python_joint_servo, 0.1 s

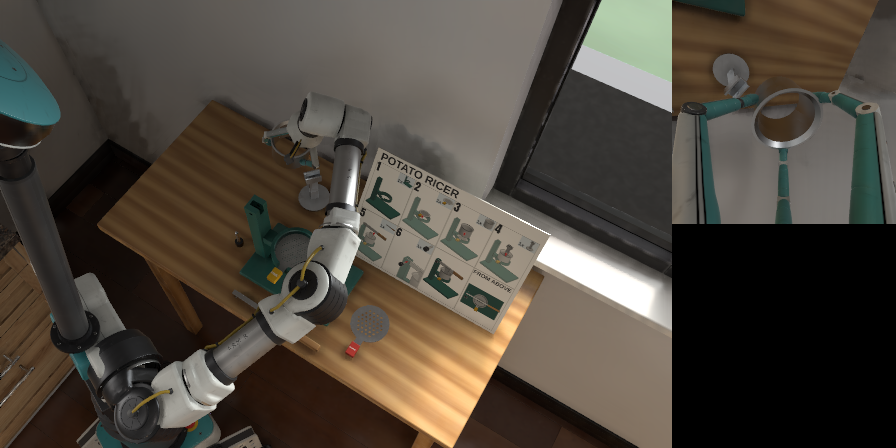R joints 124 10 -100 58 -49 75 138, 657 181 199, 2 47 -88, 3 88 47, 87, tips 0 -49 198, 45 24 199, -45 24 199. Torso joints 205. Base. Camera 204 -647 1500, 28 40 -88, 81 -59 -1
arm.servo_j([2.162, 0.167, -1.753, 1.007, -0.859, 1.311, 2.410])
arm.gripper.move(0.087)
arm.move_thumb(0.000, -0.049, 0.198)
arm.move_index(0.045, 0.024, 0.199)
arm.move_middle(-0.045, 0.024, 0.199)
torso.move(0.205)
base.move(0.000, 0.000, 0.000)

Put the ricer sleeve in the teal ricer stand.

arm.servo_j([2.223, 0.310, -1.752, 1.110, -0.869, 1.385, 2.422])
arm.gripper.move(0.073)
arm.move_thumb(0.000, -0.024, 0.195)
arm.move_index(-0.005, 0.005, 0.187)
arm.move_middle(0.005, 0.005, 0.186)
